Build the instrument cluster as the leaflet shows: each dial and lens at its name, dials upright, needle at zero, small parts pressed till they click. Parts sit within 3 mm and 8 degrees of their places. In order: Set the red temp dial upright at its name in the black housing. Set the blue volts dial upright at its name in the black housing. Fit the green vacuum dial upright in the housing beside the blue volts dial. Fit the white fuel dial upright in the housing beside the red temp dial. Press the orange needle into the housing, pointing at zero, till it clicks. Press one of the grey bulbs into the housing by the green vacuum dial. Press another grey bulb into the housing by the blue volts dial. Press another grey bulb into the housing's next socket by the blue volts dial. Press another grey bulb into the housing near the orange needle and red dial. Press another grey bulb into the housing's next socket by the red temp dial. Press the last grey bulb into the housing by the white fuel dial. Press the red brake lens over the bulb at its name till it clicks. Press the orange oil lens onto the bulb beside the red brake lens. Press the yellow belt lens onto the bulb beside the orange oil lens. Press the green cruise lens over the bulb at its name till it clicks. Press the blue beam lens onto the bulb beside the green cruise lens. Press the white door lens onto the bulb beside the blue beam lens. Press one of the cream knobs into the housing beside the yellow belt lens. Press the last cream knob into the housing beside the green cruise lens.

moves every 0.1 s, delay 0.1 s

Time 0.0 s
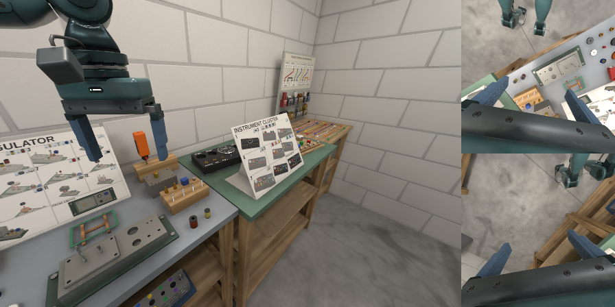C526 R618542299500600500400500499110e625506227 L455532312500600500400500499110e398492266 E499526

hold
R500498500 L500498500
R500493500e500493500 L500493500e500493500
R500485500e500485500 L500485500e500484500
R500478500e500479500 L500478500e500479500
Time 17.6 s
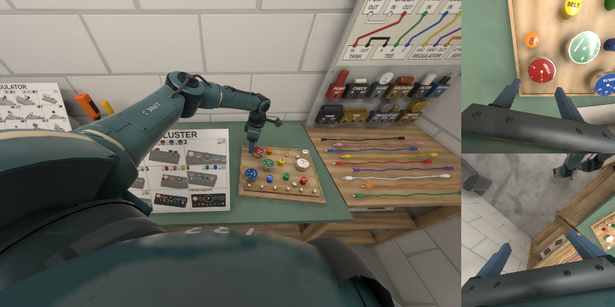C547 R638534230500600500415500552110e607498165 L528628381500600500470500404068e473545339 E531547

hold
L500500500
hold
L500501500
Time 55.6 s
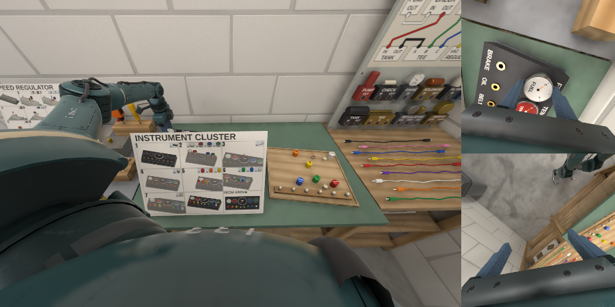C547 R638535230500600500415500552110e607499165 L424626403501600499495501600054e419546332 E531547

L500507500
L500504500
L500502500500500500510
L500501500500500500509
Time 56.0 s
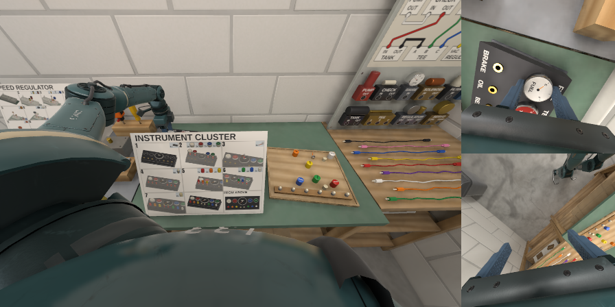C547 R638535230500600500415500552110e607499165 L425629403501600499495501600055e420548333 E531547

L500501500
hold
L500498500
L500487500
L500478500
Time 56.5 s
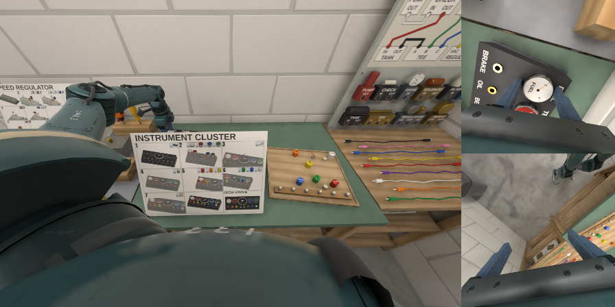C547 R638535230500600500415500552110e607499165 L424629403501600499495501600063e420548333 E531547

L500481500
L500492500
hold
hold
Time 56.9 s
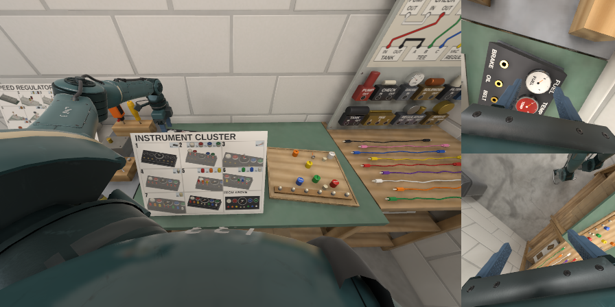C547 R638535230500600500415500552110e607499165 L425622403501600500495500600063e417545332 E531547

B501498500
B503495501
B506490501
B510484502
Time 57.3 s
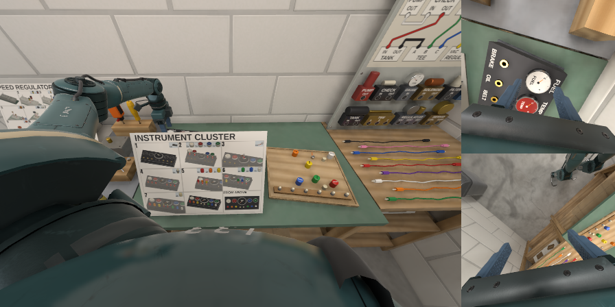C547 R638534230500600500415500552110e607499165 L425622403501600499495501600063e418545332 E531547

B513478502
B516474503
B518470503
B520467504
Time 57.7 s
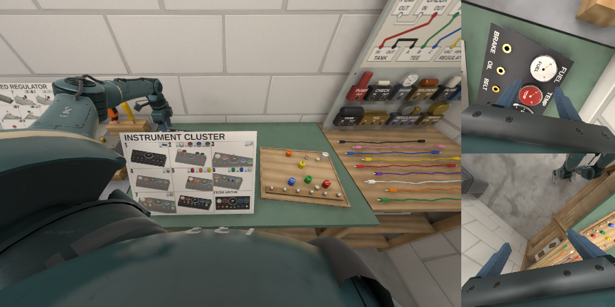C547 R638534230500600500415500552110e607499165 L425622403501600499495501600063e418545332 E531547

B521465504
B522464504
B522463504
B522464504
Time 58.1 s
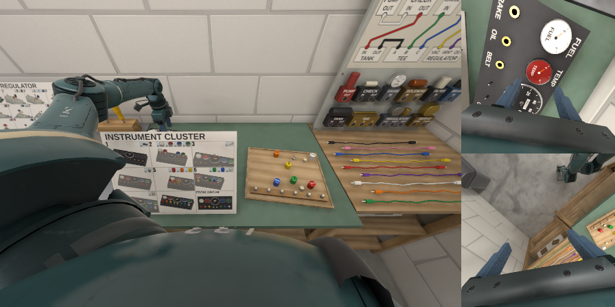C547 R638535230500600500415500552110e607499165 L424622403501600499495501600063e417545332 E531547

B521465504
B520467504
B518471503
B516475503
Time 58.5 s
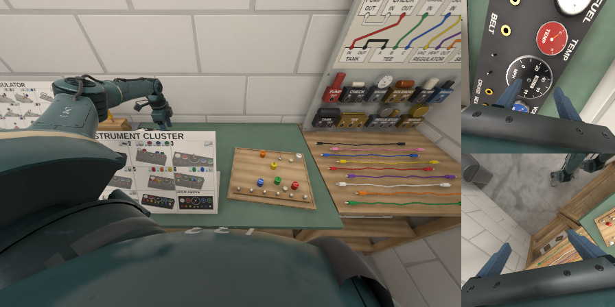C547 R638535230500600500415500552110e607499165 L424622403501600499495501600063e417545332 E531547

B513479502
L499500500 B510483502
B506489501
B503495501
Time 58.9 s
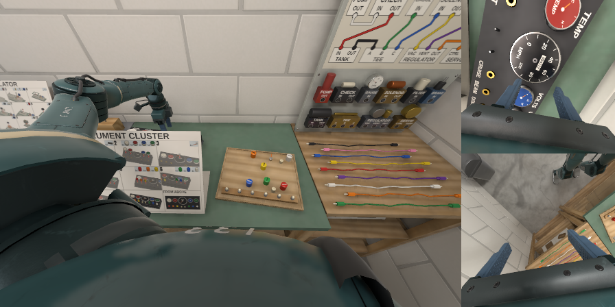C547 R638535230500600500415500552110e606499165 L424622403501600499495501600063e417545332 E531547

hold
hold
hold
hold
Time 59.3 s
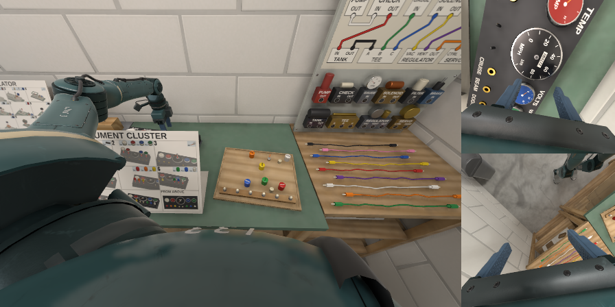C547 R638534230500600500415500552110e607499165 L424622403501600499495501600063e418545332 E531547

hold
hold
L515500496500506500464
L531500492500513500500
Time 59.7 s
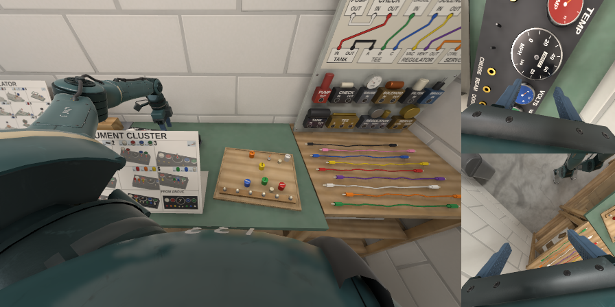C547 R638535230500600500415500552110e607499165 L424622403501600499495501600063e417545332 E531547

L544500489500519500500
L550500487500522500500
L552500487500522500500
L552500487500522500500e512496507
